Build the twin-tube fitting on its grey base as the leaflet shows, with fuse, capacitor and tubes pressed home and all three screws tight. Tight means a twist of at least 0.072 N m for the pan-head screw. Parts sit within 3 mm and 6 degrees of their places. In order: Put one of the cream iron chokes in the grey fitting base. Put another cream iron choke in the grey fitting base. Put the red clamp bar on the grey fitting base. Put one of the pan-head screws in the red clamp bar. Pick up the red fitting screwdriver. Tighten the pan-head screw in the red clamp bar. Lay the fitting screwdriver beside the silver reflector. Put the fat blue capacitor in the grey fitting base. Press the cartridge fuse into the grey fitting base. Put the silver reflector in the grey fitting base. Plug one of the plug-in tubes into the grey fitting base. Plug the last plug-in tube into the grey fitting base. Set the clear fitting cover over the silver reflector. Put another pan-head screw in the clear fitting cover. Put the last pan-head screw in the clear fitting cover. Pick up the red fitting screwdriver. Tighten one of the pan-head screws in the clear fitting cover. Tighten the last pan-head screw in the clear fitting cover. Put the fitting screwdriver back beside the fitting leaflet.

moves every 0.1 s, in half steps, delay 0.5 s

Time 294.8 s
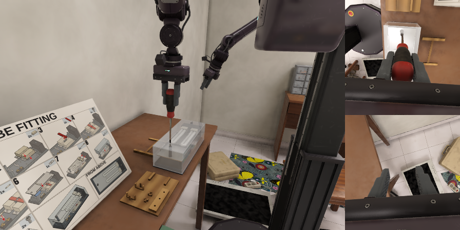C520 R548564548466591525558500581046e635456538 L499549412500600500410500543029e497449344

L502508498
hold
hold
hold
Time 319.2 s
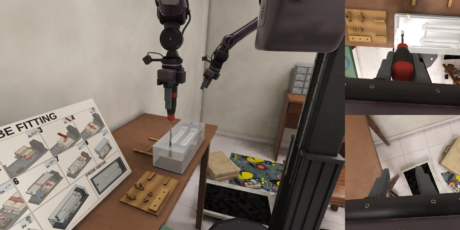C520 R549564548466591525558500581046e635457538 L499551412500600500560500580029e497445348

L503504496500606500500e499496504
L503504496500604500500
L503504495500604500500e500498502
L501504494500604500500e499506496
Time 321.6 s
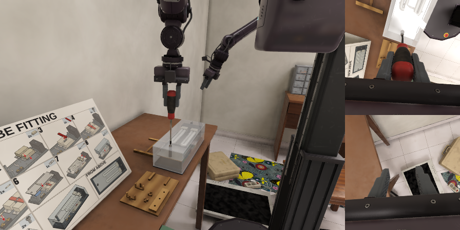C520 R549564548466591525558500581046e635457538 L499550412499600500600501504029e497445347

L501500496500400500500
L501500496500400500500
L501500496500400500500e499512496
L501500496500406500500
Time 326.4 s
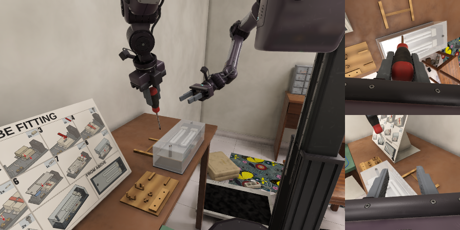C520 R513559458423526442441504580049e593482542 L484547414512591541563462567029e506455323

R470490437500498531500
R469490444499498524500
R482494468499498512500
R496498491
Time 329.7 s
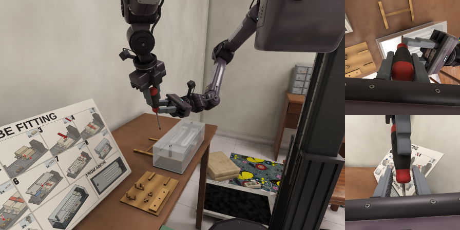C520 R485553417425489435439473575027e565512511 L484547414512591541564462567029e505455323

hold
hold
hold
L504498501
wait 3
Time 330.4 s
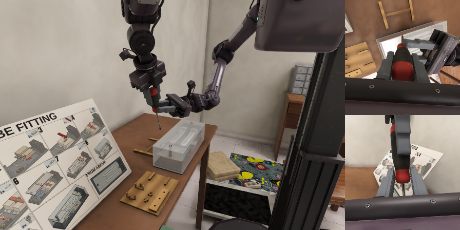C520 R485553417425489435439473575027e565512511 L484547415511591541564462567036e505455323

L501470488
L495440474
L492424468
R504502503500500498500 L496428462
R500520518511500488500 L505468456497498505500
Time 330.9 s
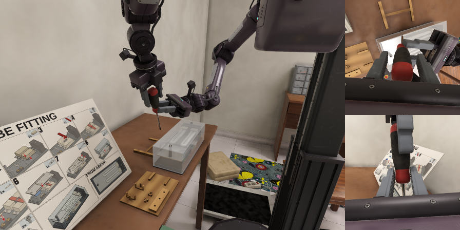C520 R485553417425489435439473575027e565512511 L484547415512591541564462567050e505455323

R497538534521500478500 L517518448494494511500
R495546542526498475500 L526556444493490515500e537518459
R497548544526496475500 L529574439492488519500e541522462
R497546544526496473500 L532578435490488520500
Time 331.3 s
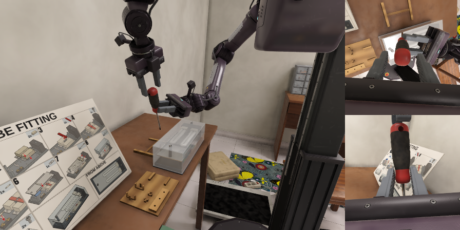C520 R485554417425489435439473575027e565511511 L483532407511591541564462567050e511450316

R497546542526498473500 L532578435490488520500
R497546542528498473500 L532580435492486521500
R499546545526496473500 L532580437494486521500
R499546545526496473500 L532578437494488521500
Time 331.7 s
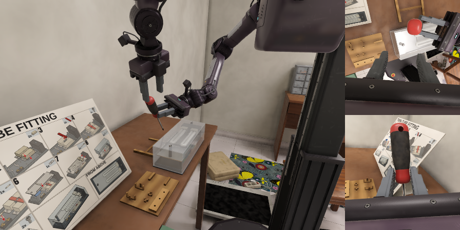C520 R484562424425511434434472570027e564506518 L486540397501593537563471572050e517452309

R499546545526496473500 L529574439494488521500e550522478
R499544545526496473500 L526566444494488519500e540518484
R501544545526496473500 L522552454494492517500e524512491
R500544547524496472500 L514528474496496509500e509506498
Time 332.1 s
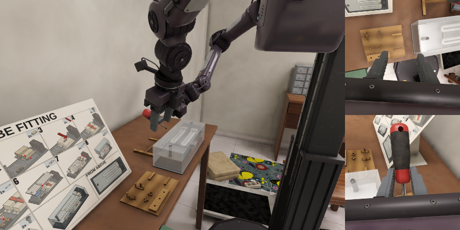C520 R483573434432540438427473563027e563497524 L492558382483594530559485580050e528458300

R500544547524494472500 L506508493499498504500
R500542547524494474500
R502538541523496476500
R503522525515498485500
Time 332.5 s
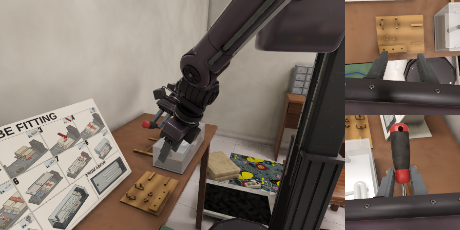C520 R483585445447567448419479555027e557489525 L499575368465591523552499585050e540464294

hold
hold
hold
L502498502
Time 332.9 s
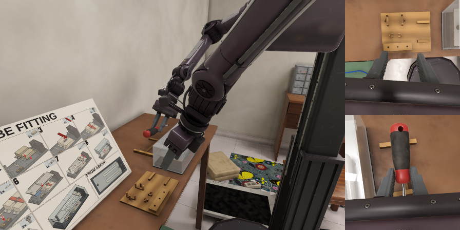C520 R482595455464584460414486549027e550485520 L499577367464591522552500586050e541464293

hold
B502501501
B508502503
B516504505
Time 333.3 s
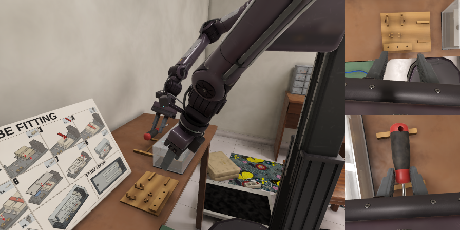C520 R482595455466586462413487548027e549485519 L499576367464591522552500586050e541464293

B524507508
B531510511
B538512513
B543513514
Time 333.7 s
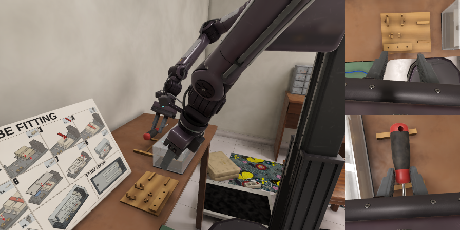C520 R481595455466586462413487548027e547485519 L498576366463590522551500586050e540464293

B546514515
B547514516
B547514517
B546514516
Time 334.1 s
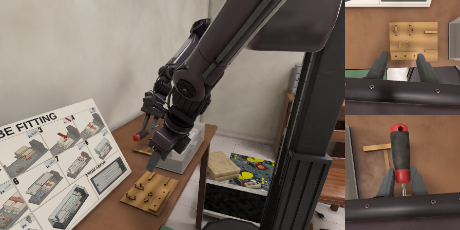C520 R466595451467586460412487545027e530485517 L485576363463591521548500587050e529464291

B544514515
B540513514
B535511512
B529508510
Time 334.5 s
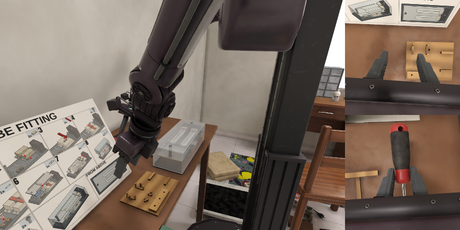C520 R442595443470586459409487540027e503485513 L466577356462591519544500590050e514464287

B522506507
B513504504
hold
hold
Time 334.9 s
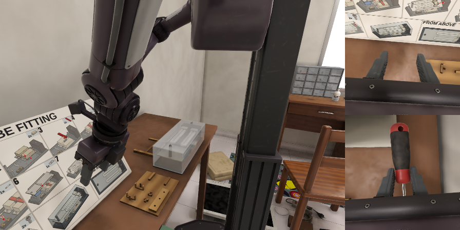C520 R422596435471586458408487536027e480485508 L449577350461591517540500592050e501464283

hold
hold
hold
hold
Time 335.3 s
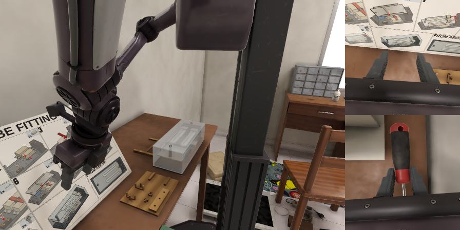C520 R414596433472586457407487535027e472485506 L443577348461591517539500592050e496464281

hold
hold
hold
hold
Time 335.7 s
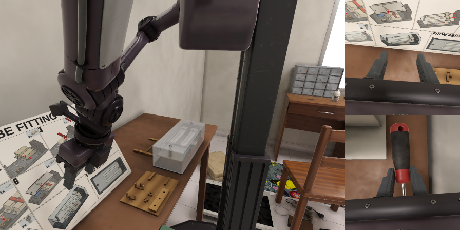C520 R415595433472586457407487535027e472485506 L445576348461590517539500592050e496464281

R488504479
R473510455
R464512437
R459514432500502500500
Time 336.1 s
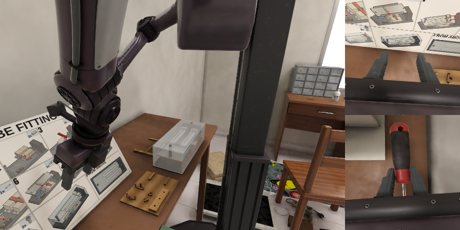C520 R415595433472586457407487535027e472485506 L444576348461591517539500592050e496464281

R463516433
R467520442
R476526458
R487526475
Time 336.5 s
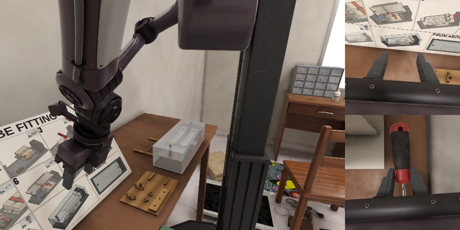C520 R410598425472586457407487535027e468488497 L444576348461591516539500592050e496464281

R496516491
hold
hold
R504498503
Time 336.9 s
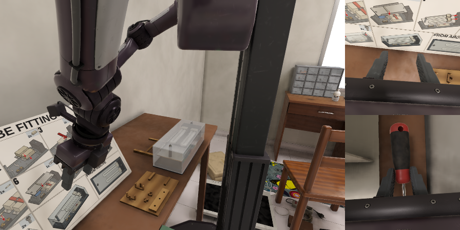C520 R402603411472586457407488536027e465494480 L444576348461591517539500592050e496464281

hold
hold
R502508500496502501500
R502520502
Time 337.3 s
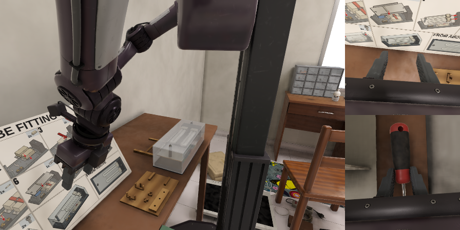C520 R401605410472586457408487536027e465496477 L444576348461591517539500592050e496464281

R504520503496500501500
R502514500
hold
R502502500
hold
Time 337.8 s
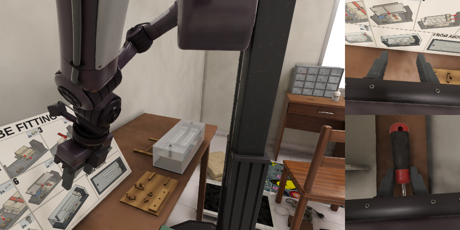C520 R401607410471585456408488537027e466498476 L444576348461591517539500592050e496464281

hold
R502502500500500500517
hold
hold
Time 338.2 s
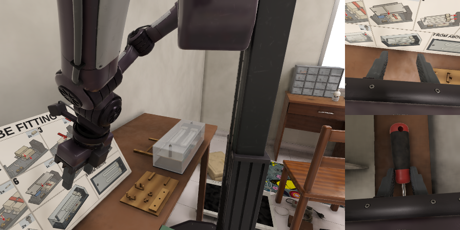C520 R401609410471585455408488537027e467499474 L444576348461590517539500592050e496464281

hold
hold
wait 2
R504496503
hold
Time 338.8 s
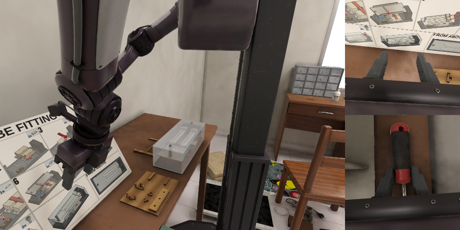C520 R401610410471585455408488537044e467500474 L444577348461591517539500592050e496464281

hold
hold
hold
hold
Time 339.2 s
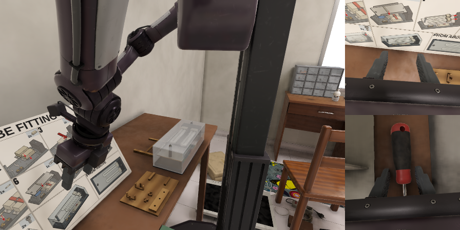C520 R401610410471585455408488537044e467500474 L444576348461591517539500592050e496464281

R504496503
hold
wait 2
R516478520500504498500
R530458541501510496500
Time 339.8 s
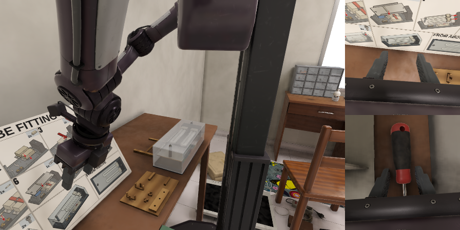C520 R401610410471585455408488537044e467500474 L444576348461591517539500592050e496464281

R544454562501518494500
R557458571502526492500
R562464576502530492500
R564470577502530492500
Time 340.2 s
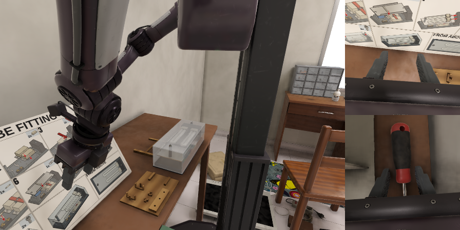C520 R401609410471585455408488537044e467499474 L444576348461591517539500592050e496464281

R564472577502530492500
R561472578500530492500
R563472579500530492500
R563474579501530494500
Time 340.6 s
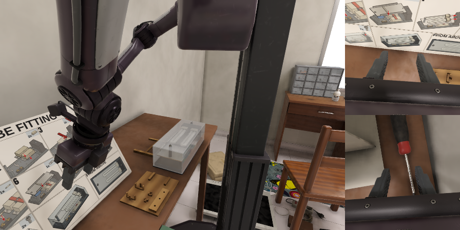C520 R413599426468587462416492554044e471491500 L444576348461591517539500592050e496464281

R563474579501530496500
R563472579499530496500
R564472577499530496500
R564474577501530496500e568464545
